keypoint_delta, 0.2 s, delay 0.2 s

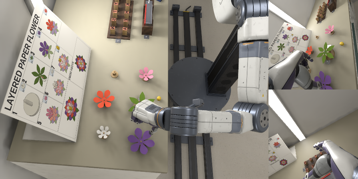R 44 596 832, -41 61 -68, -73 22 64, 96, tips 15 -12 123, 21 106 124, 4 106 125, -13 107 122, -28 104 102. L 59 763 276, -19 97 -13, 62 1 -78, 49, tips 15 -3 124, 15 -91 125, 6 -44 74, -10 -40 66, -22 -39 60. Camera 856, 3 89 46, 100 -4 0

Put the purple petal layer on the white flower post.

R500500500 L506518469488492482482492464t500500500i500500500m500500500r500500500l500500500
